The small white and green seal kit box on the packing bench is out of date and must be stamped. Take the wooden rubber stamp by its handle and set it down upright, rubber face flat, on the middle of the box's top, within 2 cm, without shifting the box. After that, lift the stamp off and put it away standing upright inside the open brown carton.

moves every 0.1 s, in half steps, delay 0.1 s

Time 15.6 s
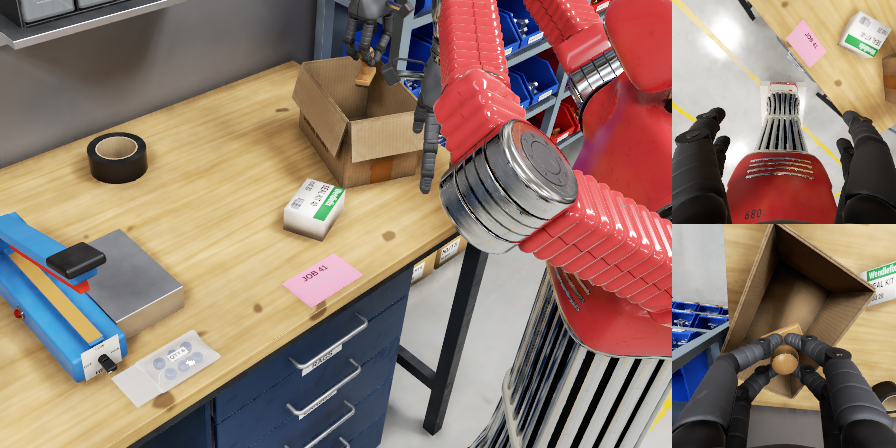C539 R528675596500600500439500421001t518491646i518508647m482509646r482492647e606632615 L545649472500600500502500600126t518574647i518426647m482426647r482574647e546603391

R501536501t500502500i500498499m500498500r500502500
R500562500m500497499r500502499
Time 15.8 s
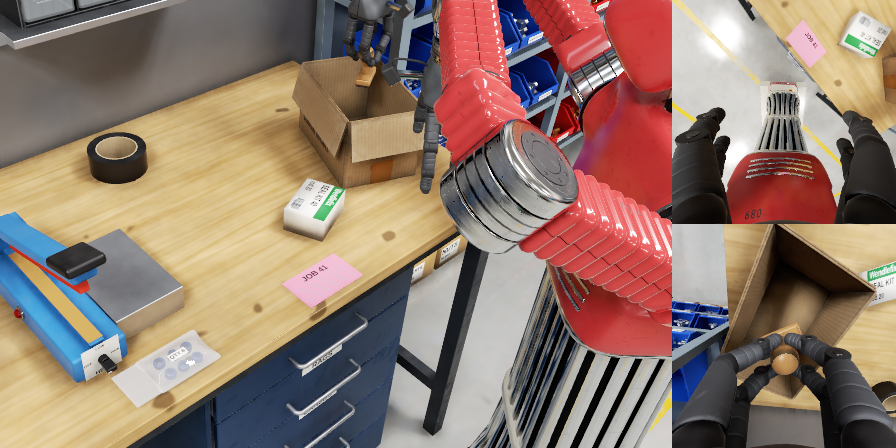C539 R528676596500600500439500421001t518491646i518508647m482509646r482492646e607633615 L545649472500600500502500600126t518574647i518426647m482426647r482574647e546603391

R500582500t500501499i500498499r500502499
R501592499m500499500r500500499e503536506
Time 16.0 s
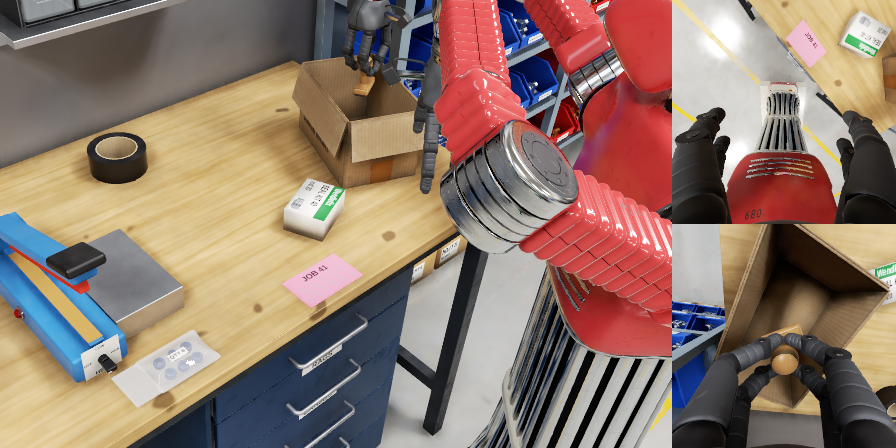C539 R528683596500600500439500421000t518492646i518508646m482509646r482492646e607635615 L545649472500600500502500600126t518574647i518426647m482426647r482574647e546603391

R501596499i500500499
R503590500t500499500
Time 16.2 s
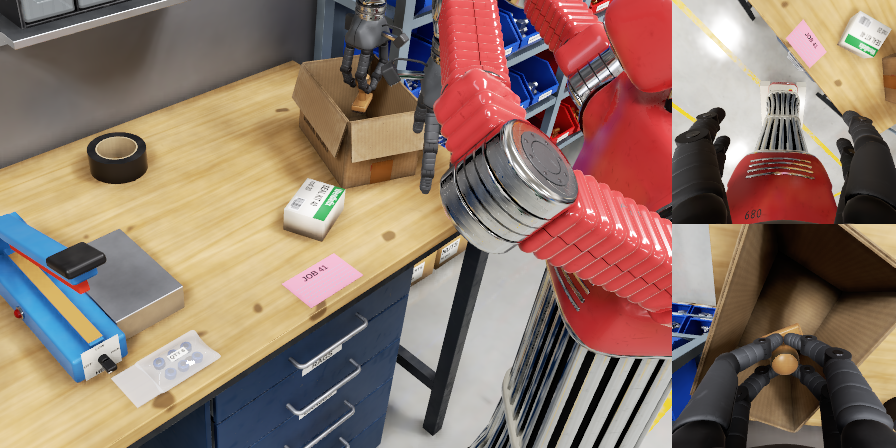C539 R528696596501600500439500421000t518492646i518508646m482508646r482492646e607640616 L545649472500600500502500600126t518574647i518426647m482426647r482574647e546603391

R503574500i500501500r500500501
R503558500t500500501i500499500r500501500
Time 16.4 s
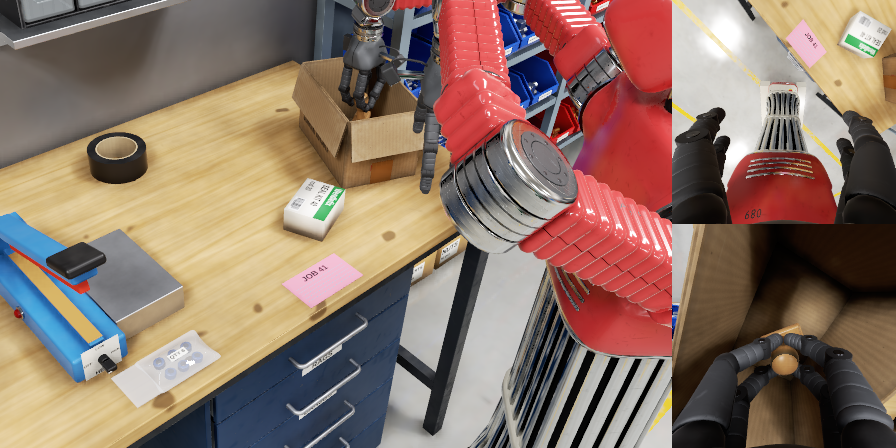C539 R528704596501600500439500421000t518492646i518508646m482508646r482492646e607641616 L545649472500600500502500600126t518574647i518426647m482426647r482574647e546603391

R501540499t500502499i500497499m500497498r500503499
R500528500t500503499
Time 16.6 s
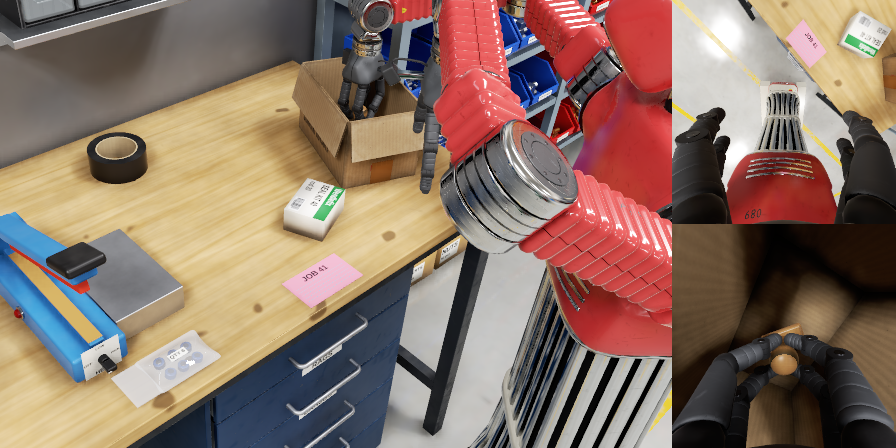C539 R528712596500600500439500421001t518491646i518508646m482508646r482492646e607643616 L545649472500600500502500600126t518574647i518426647m482426647r482574647e546603391

R500518500t500501499i500498499m500498499r500502499
R503510500i500499500m500499500r500501500
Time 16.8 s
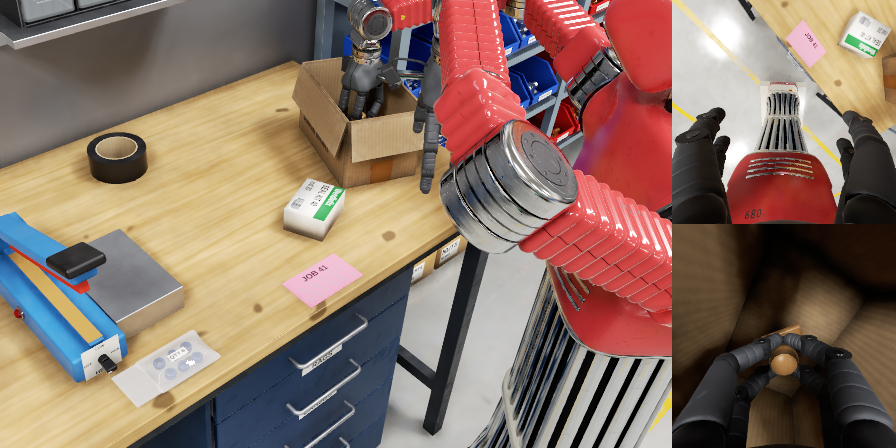C539 R528715596500600500439500421000t519492646i518507646m482507645r482492646e607643616 L545649472500600500502500600126t518574647i518426647m482426647r482574647e546603391

Rm500500501
Rm500499500
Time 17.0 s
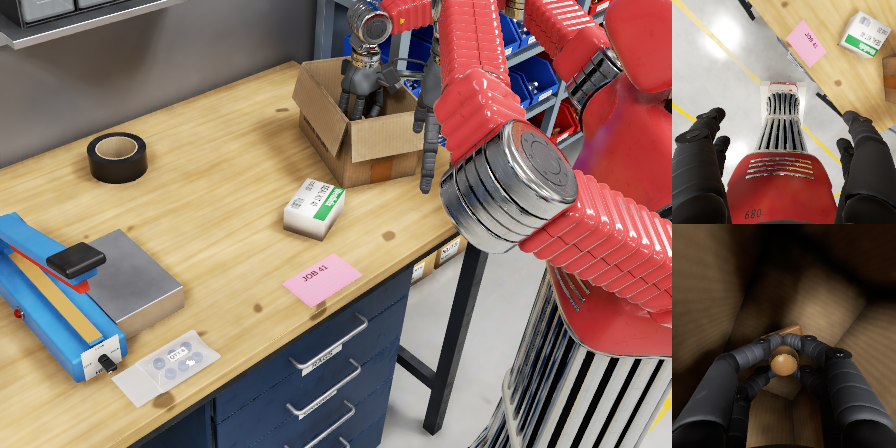C539 R528716596500600500439500421000t519492646i518507645m482508646r482492646e606643616 L545649472500600500502500600126t518574647i518426647m482426647r482574647e546603391

R500496500
Rt500500501i500500499m500499500
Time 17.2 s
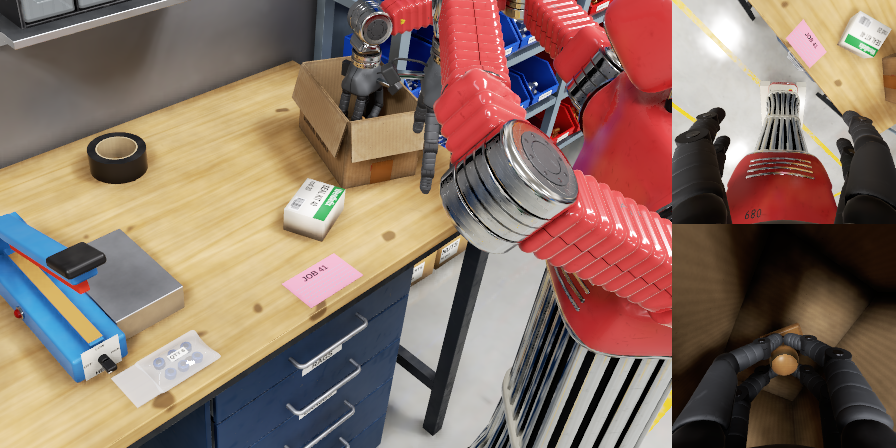C539 R528716596500600500439500421000t519492646i518507646m482508646r482492646e607643616 L545649472500600500502500600126t518574647i518426647m482426647r482574647e546603391

R500500500t500499501i500502500m500501500r500499500
R501502499t500493501i500508501m500507501r500493501
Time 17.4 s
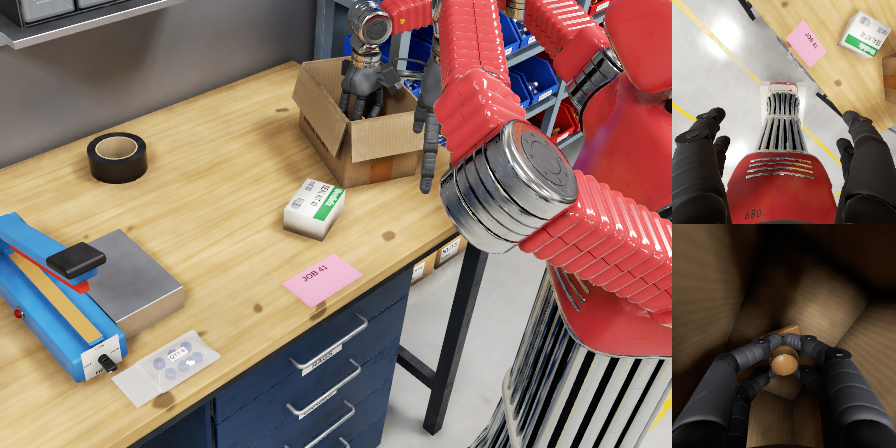C539 R528716596500600500439500421000t519492646i518507646m482508646r482492646e607643616 L545649472500600500502500600126t518574647i518426647m482426647r482574647e546603391

R501502499t500487500i500514501m500514500r500486500
Rt500486500i500514501m500515500r500485500
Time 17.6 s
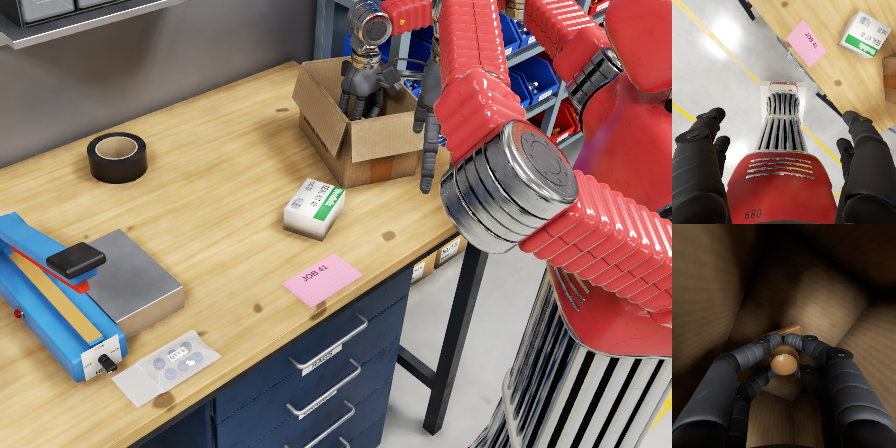C539 R528717596500600500439500421004t519490647i518510646m482509646r482491646e606643616 L545649472500600500502500600126t518574647i518426647m482426647r482574647e546603391

Rr500489500
R501498501
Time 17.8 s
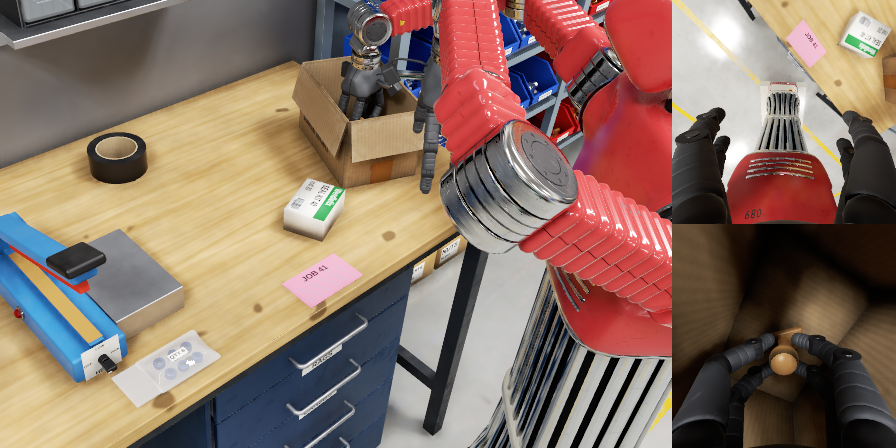C539 R528717596500600500439500421022t519480647i518519647m482518646r482482646e606643616 L545649472500600500502500600126t518574647i518426647m482426647r482574647e546603391

hold
Ri500501500
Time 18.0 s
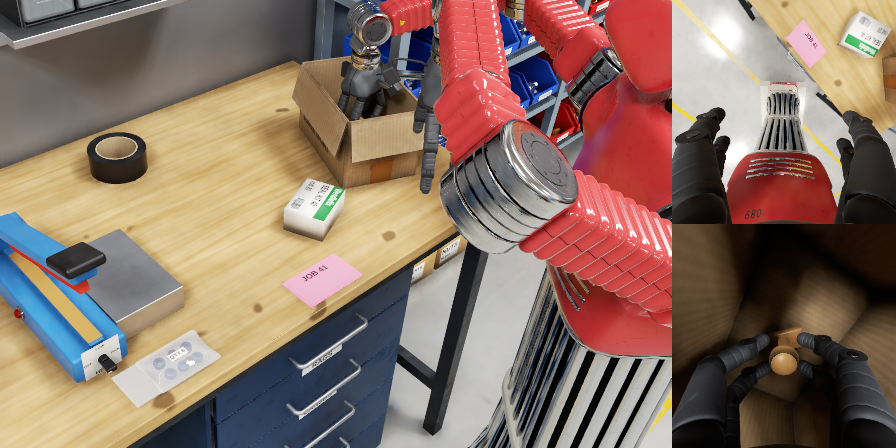C539 R528717596500600500439500421031t519476647i518523647m482523646r482477646e606643616 L545649472500600500502500600126t518574647i518426647m482426647r482574647e546603391

hold
R501488499t500498500i500503500m500502500r500498500
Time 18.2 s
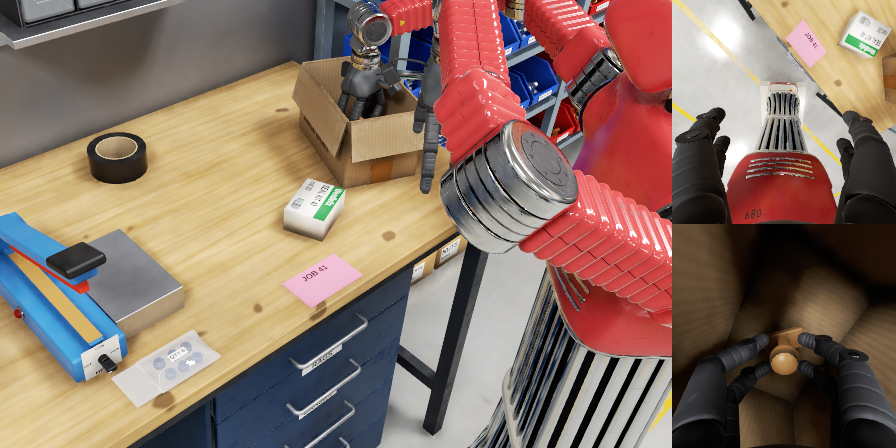C539 R528717596500600500439500421032t519476647i518523647m482524646r482476646e606643616 L545649472500600500502500600126t518574647i518426647m482426647r482574647e546603391

R501470499
R503444500
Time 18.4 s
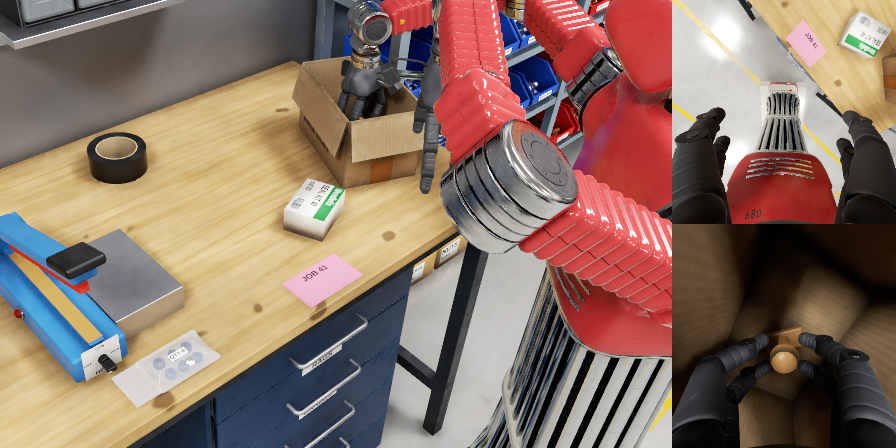C539 R528716596500600500439500421034t519475647i518525647m482525646r482475646e606643616 L545649472500600500502500600126t518574647i518426647m482426647r482574647e546603391

R503422500
R501410499
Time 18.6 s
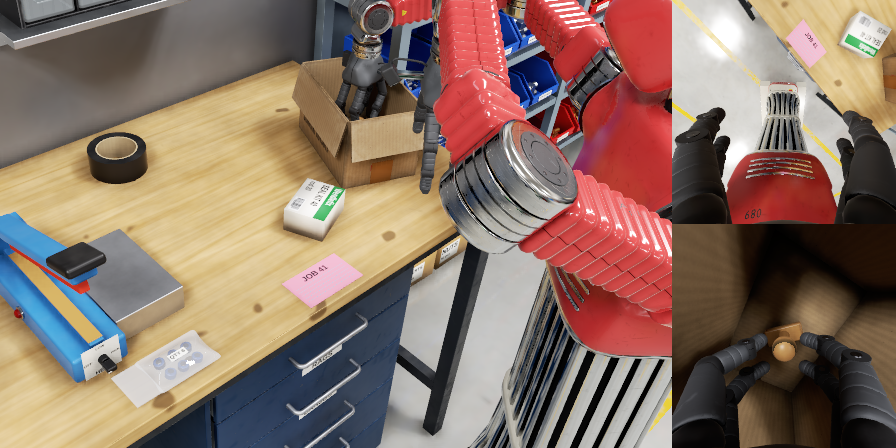C539 R528709596500600500439500421036t519474647i518526647m482526647r482474646e607643616 L545649472500600500502500600126t518574647i518426647m482426647r482574647e546603391

R501406499
R500406500
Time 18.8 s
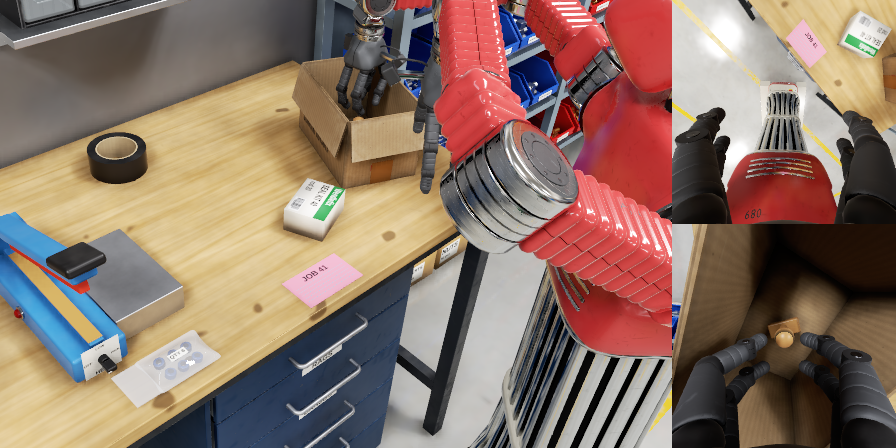C539 R528699596500600500439500421036t519474647i518526647m482526647r482474646e608642616 L545649472500600500502500600126t518574647i518426647m482426647r482574647e546603391

R501408501
R500416500
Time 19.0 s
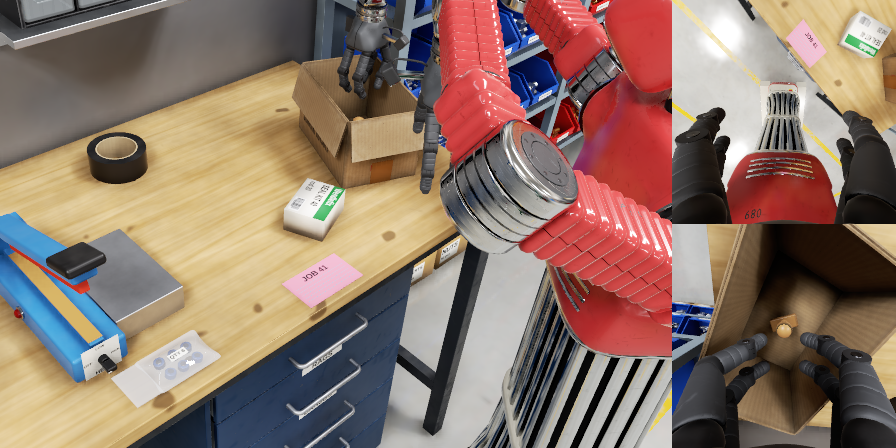C539 R528687596500600500439500421036t519474647i518526647m482526647r482474646e607639616 L545649472500600500502500600126t518574647i518426647m482426647r482574647e546603391

R501436499
R501458499
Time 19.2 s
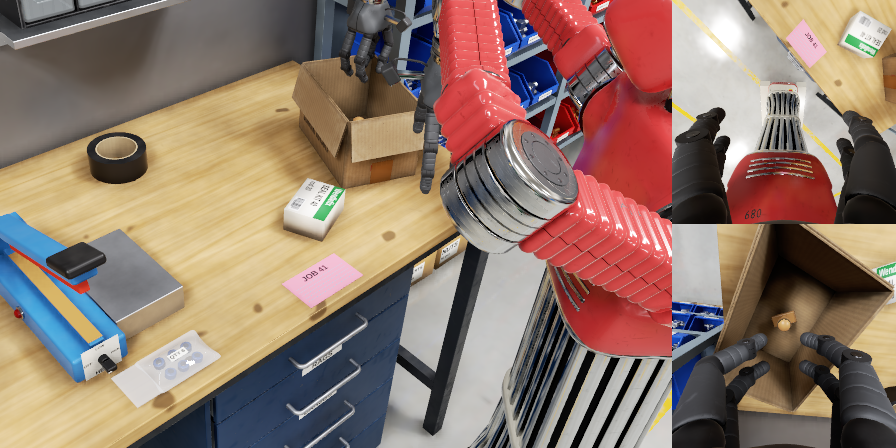C539 R528680596500600500439500421036t519474647i518526647m482526647r482474646e606637616 L545649472500600500502500600126t518574647i518426647m482426647r482574647e546603391

hold
hold
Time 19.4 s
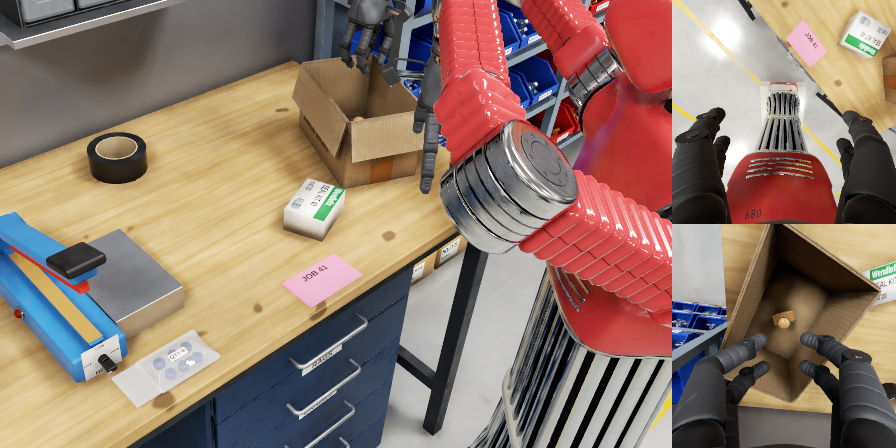C539 R528678596500600500439500421036t519474647i518526647m482526647r482474646e606637615 L545649472500600500502500600126t518574647i518426647m482426647r482574647e546603391

hold
hold
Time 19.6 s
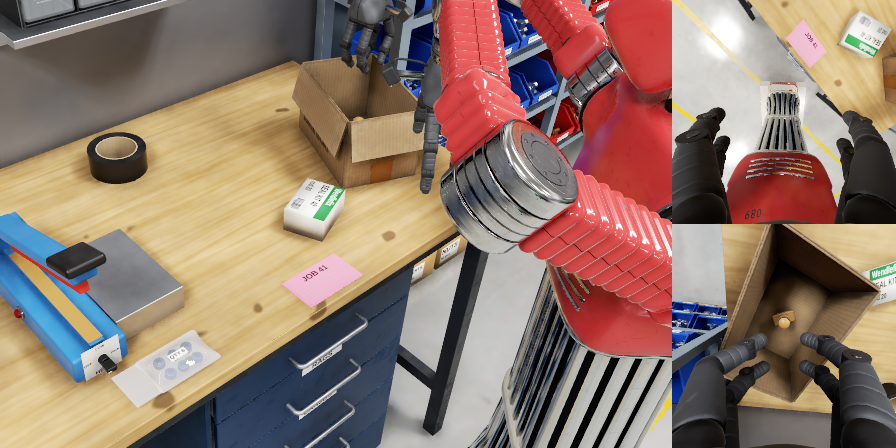C539 R528678596500600500439500421036t519474647i518526647m482526647r482474646e606637615 L545649472500600500502500600126t518574647i518426647m482426647r482574647e546603391

hold
hold
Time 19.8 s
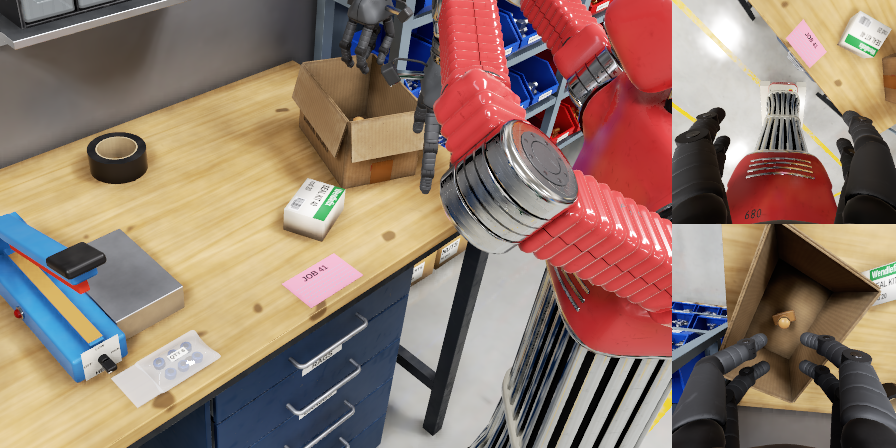C539 R528678596500600500439500421036t519474647i518526647m482526647r482474646e606637615 L545649472500600500502500600126t518574647i518426647m482426647r482574647e546603391

hold
hold
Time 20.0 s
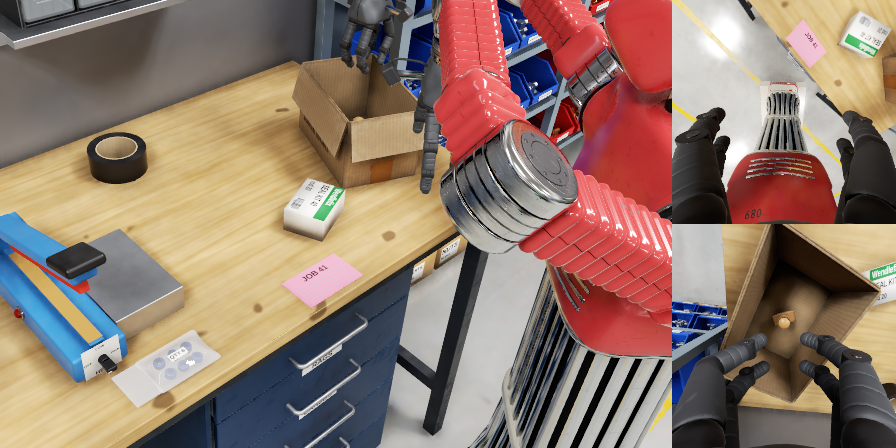C539 R528678596500600500439500421036t519474647i518526647m482526647r482474646e606637615 L545649472500600500502500600126t518574647i518426647m482426647r482574647e546603391

hold
hold
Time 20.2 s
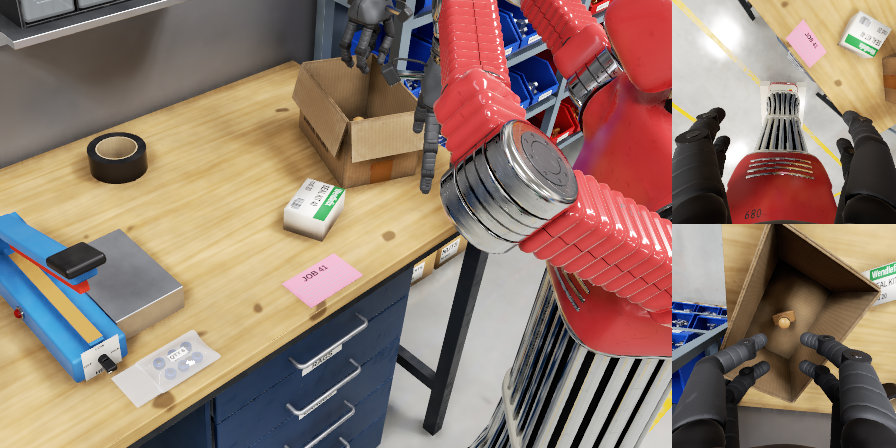C539 R528678596500600500439500421036t519474647i518526647m482526647r482474646e606637615 L545649472500600500502500600126t518574647i518426647m482426647r482574647e546603391

hold
hold
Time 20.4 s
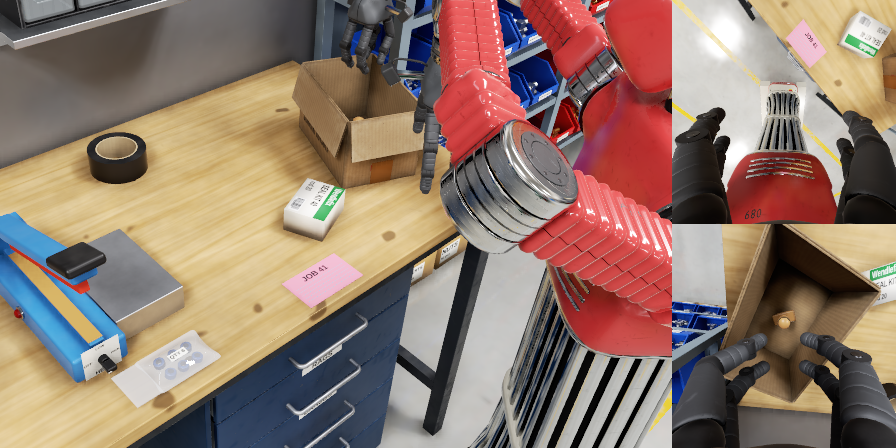C539 R528678596500600500439500421036t519474647i518526647m482526647r482474646e606637615 L545649472500600500502500600126t518574647i518426647m482426647r482574647e546603391

hold
hold
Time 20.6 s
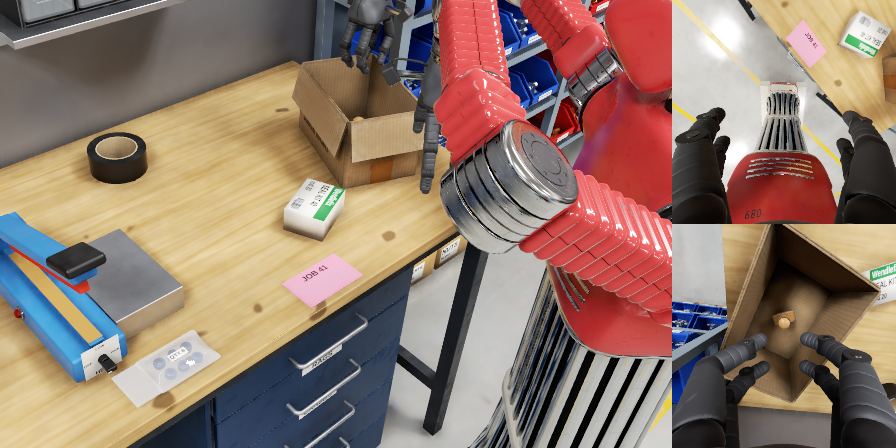C539 R528678596500600500439500421036t519474647i518526647m482526647r482474646e606637615 L545649472500600500502500600126t518574647i518426647m482426647r482574647e546603391

hold
hold
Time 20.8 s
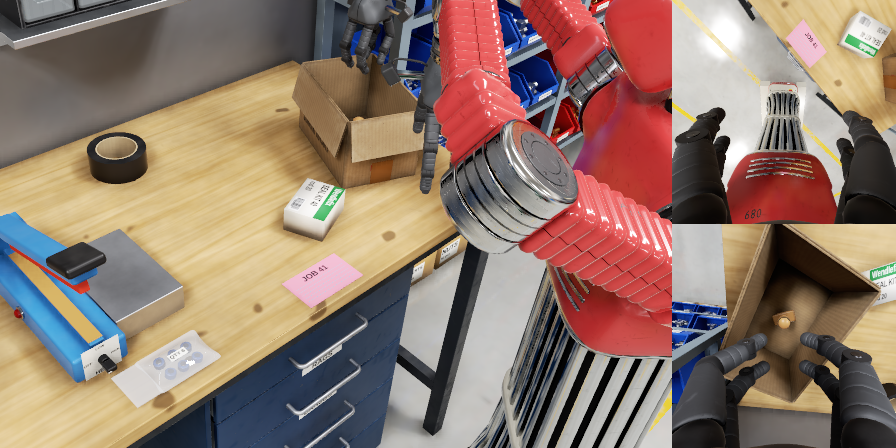C539 R528678596500600500439500421036t519474647i518526647m482526647r482474646e606637615 L545649472500600500502500600126t518574647i518426647m482426647r482574647e546603391

done
